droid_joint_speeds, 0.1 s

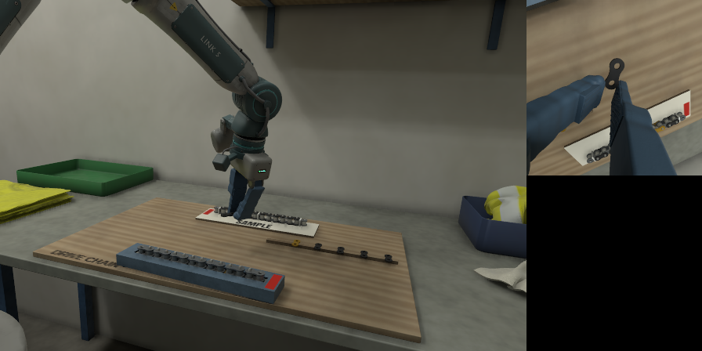R joints 44 26 101 18 53 -8, 465 -334 100, 18 16 -97, 71 66 25, 13. Torso joints 64. Base. Camera -247 -481 345, 97 13 -22, 14 -99 5

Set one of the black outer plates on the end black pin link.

[-0.02, -0.33, 0.52, 0.05, -0.36, 0.63, 0.89, 0.000, 0.000, 0.000, 0.00]
